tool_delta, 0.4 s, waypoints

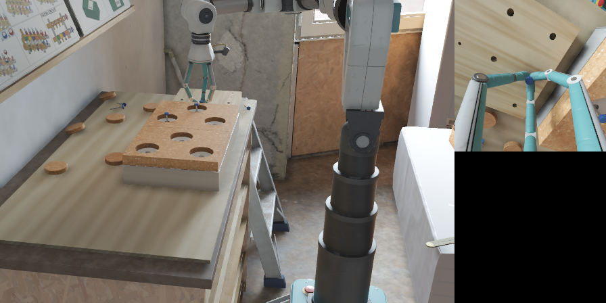R -74 636 1701, 0 100 -1, -20 0 -98, 0, tips 0 -8 197, 4 3 197, -5 4 197. Base. Camera 690, 1 43 90, 100 -1 0

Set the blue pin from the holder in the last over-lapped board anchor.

R508500458500500500499t500505498i494495497m507494497 B500500500
